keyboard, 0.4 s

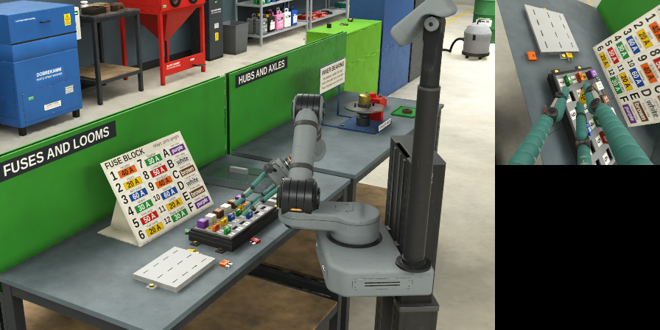R -14 932 2115, -75 66 -8, -67 -74 8, 34. Base. Camera 1875, 0 35 94, 100 0 0

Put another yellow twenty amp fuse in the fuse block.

> d5 r5 w47 k29 e28 j10 x34
